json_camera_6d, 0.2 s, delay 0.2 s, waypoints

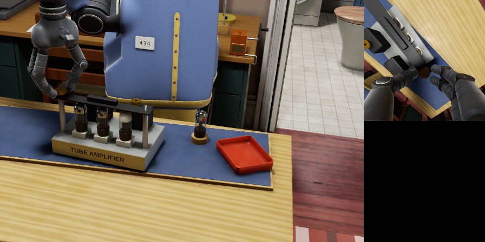R -303 -88 1219, -4 87 49, -83 25 -50, 28, tips 0 -26 177, 15 25 178, -15 25 178. Camera 725, 5 -87 -49
{"arm": {"position": [-0.303, -0.088, 1.219], "rotation": [0.561, 0.425, -0.710, -0.827, 0.249, -0.504], "gripper": 0.028, "thumb": [0.000, -0.026, 0.177], "index": [0.015, 0.025, 0.178], "middle": [-0.015, 0.025, 0.178]}}

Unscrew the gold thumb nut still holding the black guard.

{"arm": {"position": [-0.301, -0.088, 1.219], "rotation": [-0.209, 0.472, -0.856, -0.977, -0.142, 0.160], "gripper": 0.029, "thumb": [0.000, -0.026, 0.177], "index": [0.015, 0.026, 0.179], "middle": [-0.015, 0.025, 0.178]}}
